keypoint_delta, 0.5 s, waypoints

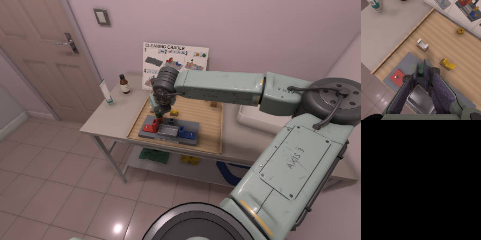R -94 474 489, -23 87 44, 89 0 46, 13. Camera 569, 0 74 67, 100 0 0

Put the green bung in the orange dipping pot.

R500508500505500502497500498
